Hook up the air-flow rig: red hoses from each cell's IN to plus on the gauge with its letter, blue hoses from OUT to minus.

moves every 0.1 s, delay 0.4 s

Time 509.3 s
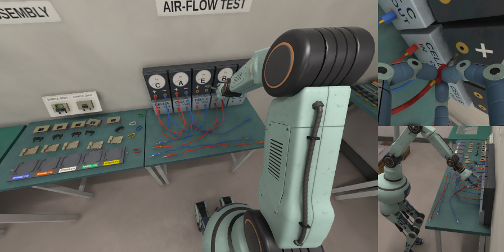C554 R550630413501572570572451549009t500486633i508505632m487508633e549526306 E490554

R499500505
R499500505
R499500504
hold
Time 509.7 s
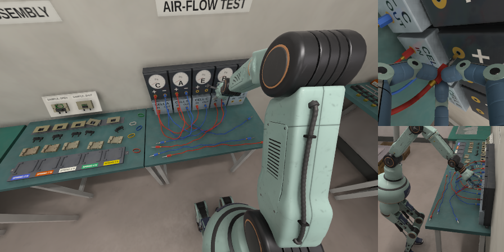C554 R549630416501571570572451549009t500486633i508505632m487508633e549527307 E490554

hold
hold
R500500501507500499500
R500500502514499498500
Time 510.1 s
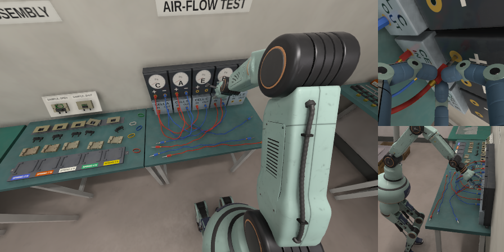C554 R549630418500571570572451549009t500486633i508505632m487508633e549528308 E490554

R500500502516498499500
R499500503517497501500
R499500503517496503500t500503498i498499497m504495497
R499500504516496504500t500504498i497498496m505495496
R499499504510497503500t500505497i496498496m507494495
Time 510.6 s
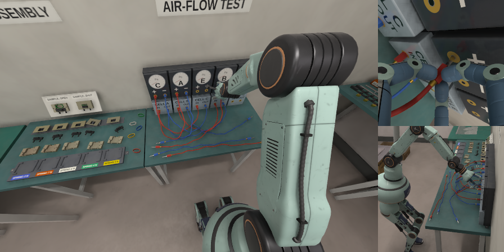C554 R549630418501564577571445544010t500486632i508505632m487508632e548529309 E490554

R499500504504499501500t500507496i496498497m508494494
Rm509493494
Rt500508496i497498498m510492493
Rt500508495m510492492
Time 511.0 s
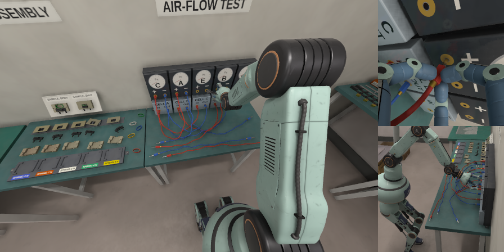C554 R549629420495544590571438534009t500485633i507504630m487508632e550532312 E490554

hold
Rt500510494i495497497m512491491
R500499504t500513491i491495492m516489486
Rt500514490m517489485
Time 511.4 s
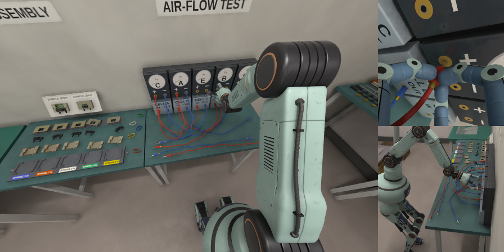C554 R548629420494541591571438532007t500485632i504503628m487508632e550533313 E490554

R500499505i491494491
R499500507i491495493
R499499508
R499500508
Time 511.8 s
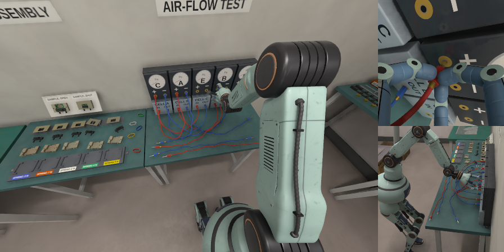C554 R548629420494541591571438532007t500485633i504502628m487508632e550533313 E490554

R499499506
Ri493495495m518489485
hold
hold
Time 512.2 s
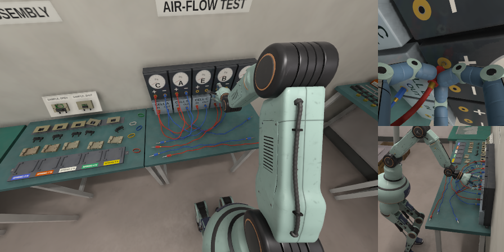C554 R548629421494541591571438532007t500485633i503502627m487508632e550533314 E490554

R500501501500500500500
hold
hold
hold
R500500500
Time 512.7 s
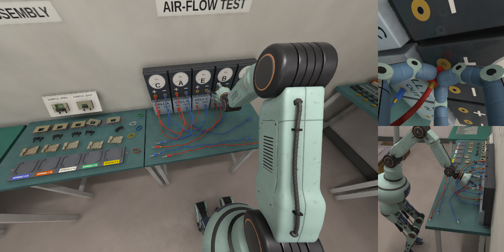C554 R548629422494541591571438532007t500485633i503502627m486508632e550534314 E490554

hold
hold
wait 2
R500500503t500508495i496497498m510494493
R500500504501500500500t500499500i499500500m501500500
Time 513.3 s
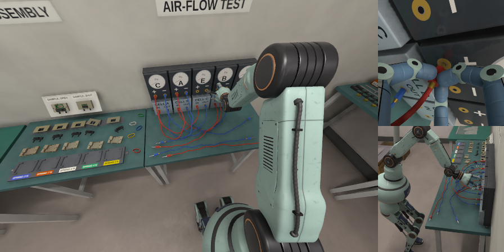C554 R548629421494541591571438532006t500486633i503502627m487508632e550533313 E490554

R501501502503499501500t500498500i502501500m498501500
R502502499504499502500t500496500i504502500m496502500
R503503492504498503500t500494500i510506502m494503500
R504503486504498503500i511506504m494503500
R503501489t500498500i509505505m499500500
R501501496501500501500i506503504
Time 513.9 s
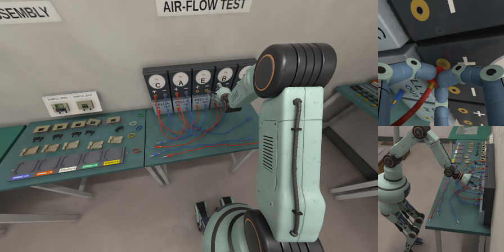C554 R548629422493539592572438531008t500484633i504502627m486509632e550534314 E490554

Rt500501500
Rt500507499i497499501m504498500
Rt500506500m504498500
Rt500505500m504498500
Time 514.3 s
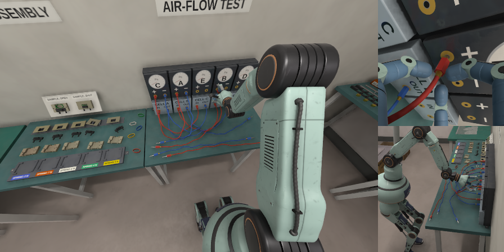C554 R549630418490534593573439530023t500479633i514508631m481511632e552534314 E490554

Rt500504500i496498500m504498500
Rt500504500i496497500m504498500
Rt500504500m504498500
Rt500504500i496497500m504497500
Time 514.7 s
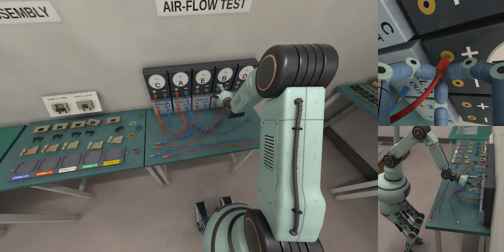C554 R550630418490534594573439530016t500485632i513508632m485509632e552535315 E490554

Rt500505500i496498500m504497500
Rt500500499i496498500m504497500
Rt500499499i496498500m500499499
Rt500505496i495497496m506496495
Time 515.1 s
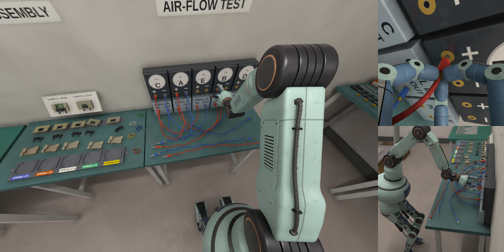C554 R550630418490534593573439530007t500489633i509505632m489506633e552535315 E490554

hold
Rm506497496
Rt500505498
hold
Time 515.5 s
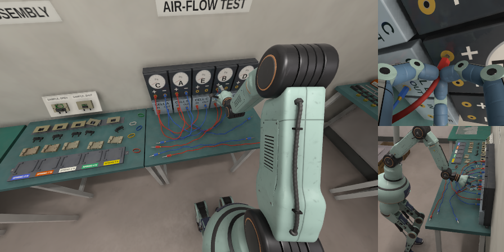C554 R550630418490534594573439530005t500488633i506503633m490505633e552535315 E490554

hold
hold
R499500504
R499500506
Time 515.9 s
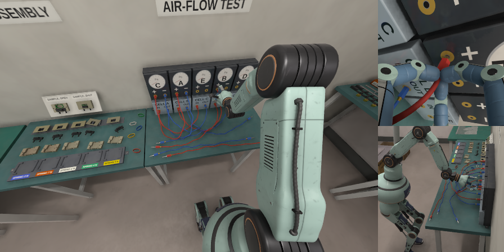C554 R550630418490534594573439530003t500490633i506504632m490506633e552535315 E490554

R498500509
R498500513t500505497m506496496
R498500515t500506497i495497498m508496496
R497500518t500507497i495497498m508496496
R497500520i494496497m509496495
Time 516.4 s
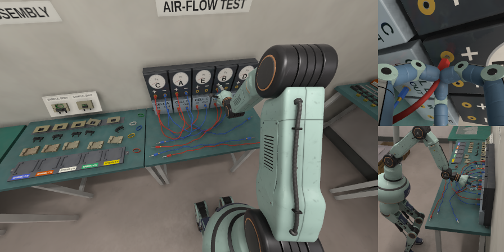C554 R549630418490534593573439530003t500490633i506503631m490506633e552535315 E490554

R497501518
R498501516t500508496i492496495m510495494
Rt500509496i492495495m511494494
hold
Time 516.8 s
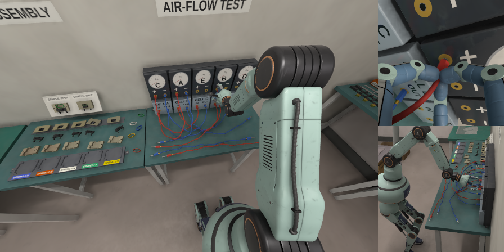C554 R549630421490534593573439530003t500489632i506503631m490505632e551536316 E490554

Rt500510496i490494495m513494493
R498501514t500511496i490494494m513493493
R499501511t500511495i489494493m514493492
R500501508t500512495
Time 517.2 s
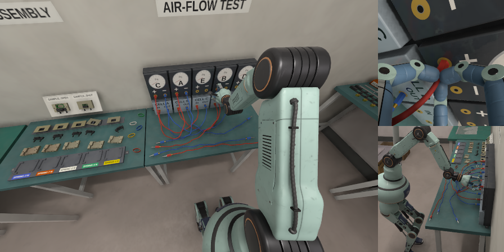C554 R549630423490535593573439530004t500489631i506503630m489505631e551536317 E490554

R500501505t500512494i488493492m515492490
R501501501t500510495i490494494m513493492
R501501498t500508496i492495495m511494494
R502501496i493496495m510495494
R502501496t500507496i494496496m508495494
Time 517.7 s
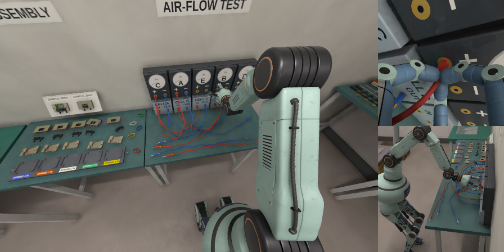C554 R549630422490535593573439530004t500489631i506504630m490505631e551536317 E490554

R501501496t500506496i495497496m508496494
R501501497t500502497i499499498m504498496
Rt500494499i507504500m497502498
Rt500489499i513507501m492505499
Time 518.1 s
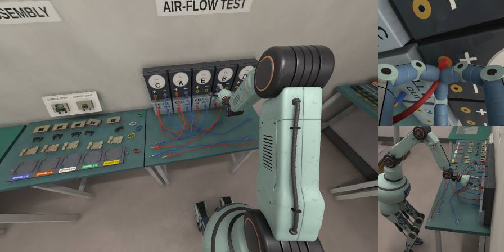C554 R549630420490534594573439530002t500490633i505503631m490506633e552535315 E490554

Rt500489499i513507502m491505499
hold
Rt500497500m496502501
hold
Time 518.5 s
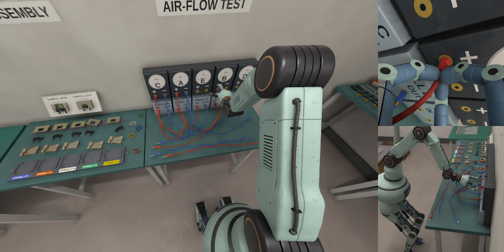C554 R549630420490534594573439530006t500487633i507504630m490507632e552535315 E490554

hold
hold
hold
R500498498
R501495496
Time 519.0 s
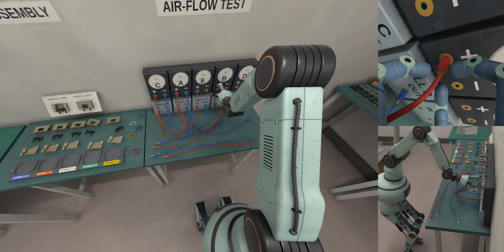C554 R549630419490534593573439530027t500478632i519511632m481511633e552535315 E490554

R501488494501500500500
R501480492502501500500
R503472487502504500500
R506470481501507500500
R513485476497512499500
R521501474494516499500
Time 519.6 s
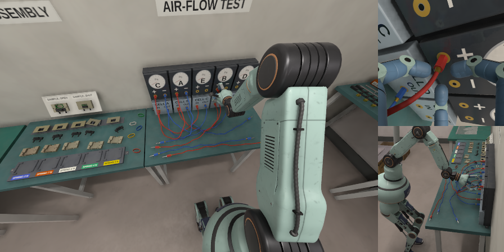C554 R549628418490534594573439529028t500478632i519511632m481511633e552533313 E490554

R524511476493517500500
R525513478492518500500
R523513480492518501500
R522513482493518501500
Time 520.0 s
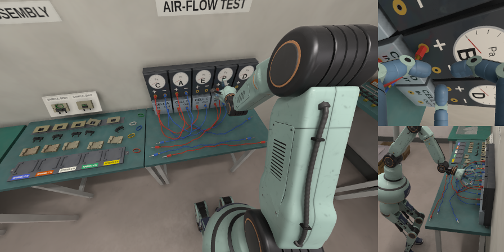C554 R553618410501534594576438521028t500478632i519511632m481511633e550524304 E490554

R523514484493518502500
R523514486492518503500
R523514488493518503500
R523514490493518504500
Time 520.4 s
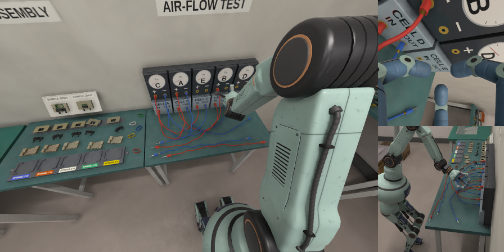C554 R563623400523543587580441508028t500478632i519511632m481511633e549521300 E490554

R523514494494518505500
R524514497495518506500
R524516501496517507500
R525516504497517508500
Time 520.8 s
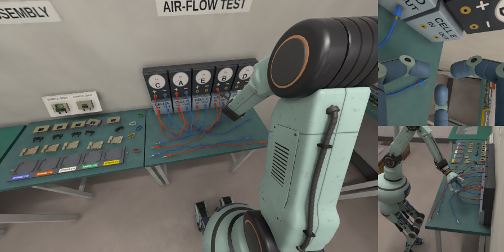C554 R574629393542553574583444493028t500478632i519511632m481511633e548522301 E490554

R525517507498517509500
R525517510499517510500
R525520511500516510500
R524524510500515510500
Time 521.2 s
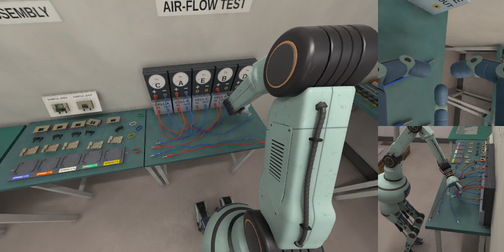C554 R584635392553562557584451476028t500478632i519511632m481511633e549526305 E490554

R519528508499513509500
R514530506498510508500
R509527504499506505500
R505521503499502502500
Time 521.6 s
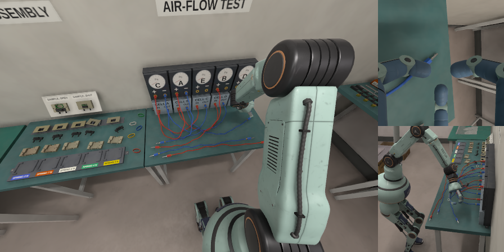C554 R595643396556571543581462456028t500478632i519511632m481511633e554533313 E490554

R501511501499500501500
hold
R500500500
hold
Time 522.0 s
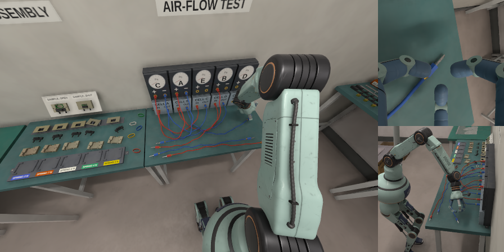C554 R602656398553578533578471444028t500478632i519511632m481511633e558542320 E490554

R501501500t500501500m501499500
R503504497501498499500t500503499i497498498m504498498
R507508494501496499500t500501500i499500500m500499500
R509512493501494500500t500502499i497499498m503498498
R508515494501492500500t500499501i501501501m499500501
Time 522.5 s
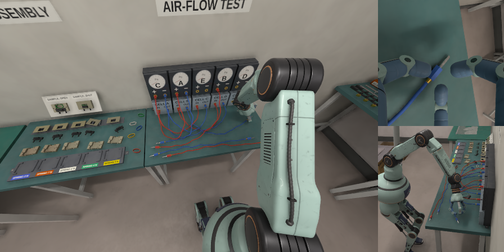C554 R602659399552579532578471444028t500478632i519511632m481511633e559544322 E490554

R505516495500494500500t500501499i498499499m503499499
R502514497499497501500t500502499i497498499m504498498
R500512500t500503499
R500509501t500500501i501500501m498501501
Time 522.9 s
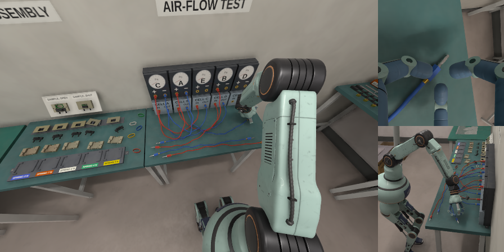C554 R605662397551578536580471448024t500480632i517510632m483510632e561545322 E490554

R500506500i502501502
Rt500503502i498499502m502499502
hold
R501504499499500499500t500504501i496498500
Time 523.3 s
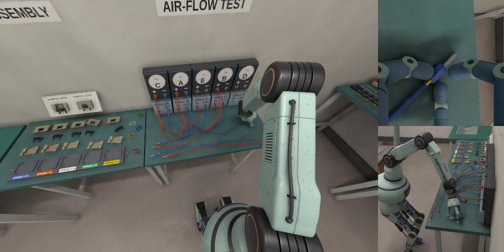C554 R606668396548579538584471453018t500482631i515509631m486508630e563548323 E490554

Rt500500501i495497500m503497501
Rt500499500m499499500
Ri496497500
Rt500501499i499500499m500498499
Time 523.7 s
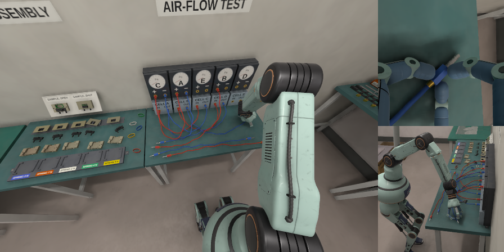C554 R605669396548579538584472453016t500484632i514508633m487509632e563548324 E490554

R501504500t500503499i497499498m503497498
Rt500504498i496498497m505496497
hold
hold
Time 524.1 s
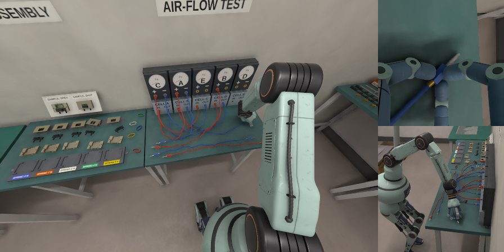C554 R606669396548579538584471453013t500484632i511506633m488508632e563548324 E490554

Ri498499500
hold
R501501500
R501497500
R501492500
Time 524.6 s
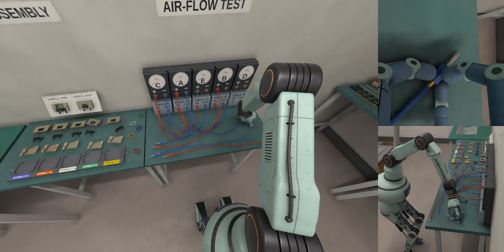C554 R605669396548579538584471453010t500485632i509505631m488508632e563548324 E490554

R501488500i500500501m504496497
R500491500t500503499i501501501m503496498
hold
Rm503496497
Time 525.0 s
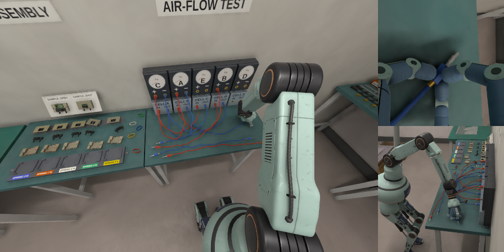C554 R606668395548579538584471453010t500485632i508505631m488508633e563548323 E490554

hold
R499499499t500503498i499499499m504495496
R496492497500499501500
R492484494500497501500t500504498i498499499m505494496
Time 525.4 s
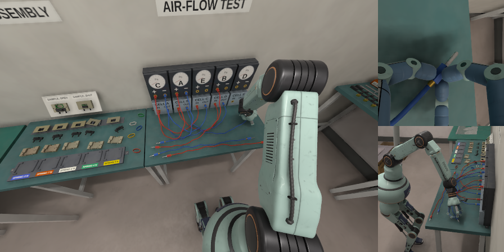C554 R606665396549579538583471453010t500485632i509505632m488508633e563546322 E490554

R489478492500493503500t500505497i497499499m506494495
R487476492500490506500i497498499m507493494
R488476494501487508500t500506496i497498498
R487477496501485508500t500507495i497498498m508492492
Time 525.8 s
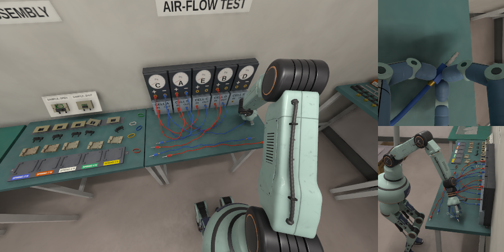C554 R605664395548579538584471454010t500485633i509505632m488508633e562544321 E490554

R487479497501485508500t500508495i496498498m509491492
R487480497502485508500m510491491
R488481497502484508500
R488482498503484507500t500507495i500499501m509491492
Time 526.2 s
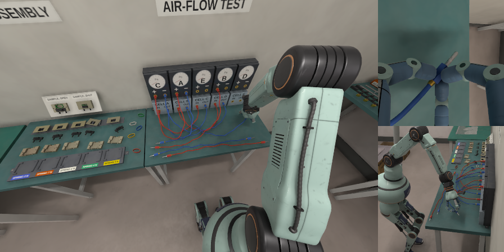C554 R599654392536582545591478466009t500485633i508504631m489508633e562534313 E490554

R487482500503484507500t500508495i500499501m509491491
R487484501503485506500t500507495i501500502
R486485501504485506500i502501503m508491492
R486485502504484506500
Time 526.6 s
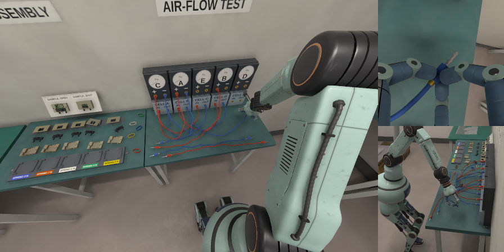C554 R593644391516583553599489488008t500485633i506504630m489508633e564526305 E490554

R484485504505483505500
R483486506505484505500m508491491
R480487509505484505500i501500501m508491492
R478489513505485504500
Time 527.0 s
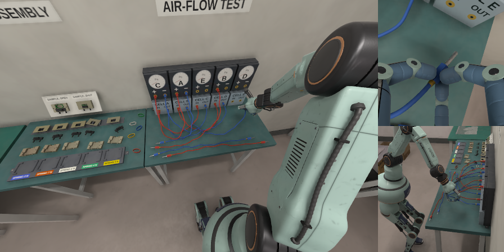C554 R587637392496581559599497511008t500485633i506504630m489508633e565523300 E490554

R474490521505487502500
R471492529505489501500i499499500
R477498534505492500500
R486504533505495500500m508491491
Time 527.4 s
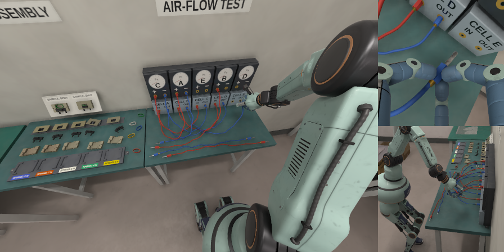C554 R578630394476575561594502535010t500485633i508505632m489508633e567522300 E490554

R493505528504497500500t500508495i498499500m509490491
R497504521t500508494i497498499m510490490
R499503511i498499500m509490491
R500501503501500500500t500506495i500500501m507492492
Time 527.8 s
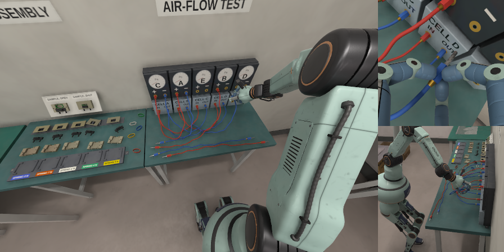C554 R567627405464570561587500550010t500485633i509505632m489508633e566527305 E490554

Rt500506496
hold
R500500500i499500500m508491492
hold
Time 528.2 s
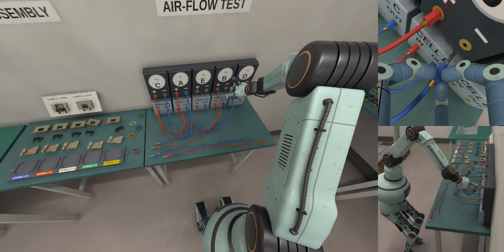C554 R565629414463569562585499552009t500485633i508504632m489508633e566532311 E490554

hold
hold
hold
hold
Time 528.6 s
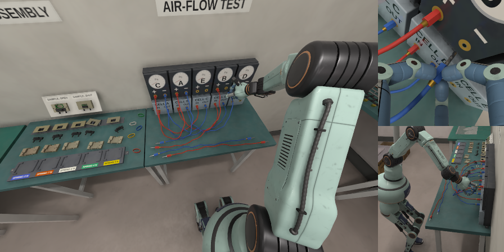C554 R565629414463568563585498552010t500485632i509505632m489508633e566532311 E490554

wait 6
R499500504498502501500
R499500508497504503500
R499500510496505504500
R498501509497505504500
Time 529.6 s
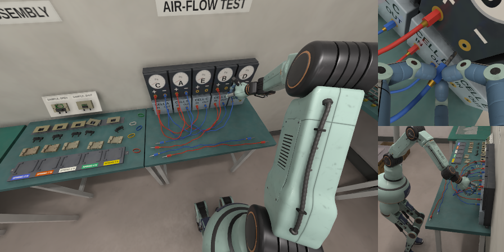C554 R565629414463568563585498552010t500485633i509505632m489508633e566532311 E490554

R498500508498503502500
R499500506
R499500505
R499500504501500501500
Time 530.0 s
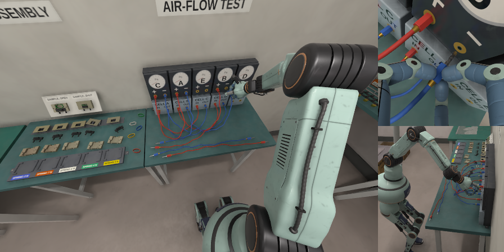C554 R565629418463569562588504547010t500485633i509505632m489508633e566534312 E490554

R500500504505499504500
R500500503509499507500
R500500502512500507500
R500500501513500506500i495497495m508493493
